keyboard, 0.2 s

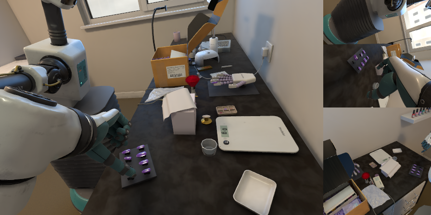R -120 268 248, 42 90 14, -33 1 94, 52, tips 15 -2 124, 15 88 125, 6 43 74, -10 40 66, -21 39 60. Base. Camera 1195, -9 55 83, 99 16 0

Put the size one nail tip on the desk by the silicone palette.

> a6 f16 w12 k2 q13 l2 x16 thumb 0 7 0 index 0 -9 0
